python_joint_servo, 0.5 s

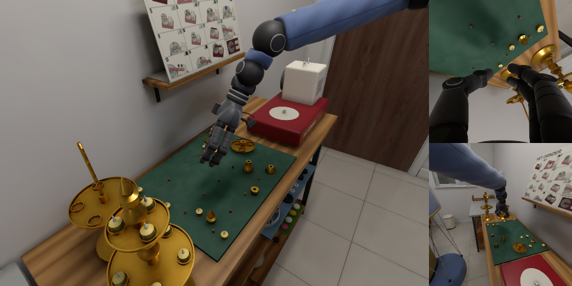R joints 105 62 -115 114 -43 9 18, 754 -253 948, 24 51 -83, -63 73 27, 26, tips 0 -25 177, 15 24 178, -15 24 178. Torso joints 685. Base. Camera 421 186 1373, 47 -67 -57, -84 -55 -5
arm.servo_j([1.833, 1.077, -2.015, 1.985, -0.748, 0.159, 0.305])
arm.gripper.move(0.026)
arm.move_thumb(0.000, -0.025, 0.177)
arm.move_index(0.015, 0.024, 0.178)
arm.move_middle(-0.015, 0.024, 0.178)
torso.move(0.685)
base.move(0.000, 0.000, 0.000)

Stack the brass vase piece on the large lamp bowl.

arm.servo_j([1.803, 1.271, -2.039, 1.973, -0.761, 0.221, 0.085])
arm.move_middle(-0.015, 0.023, 0.178)
torso.move(0.686)
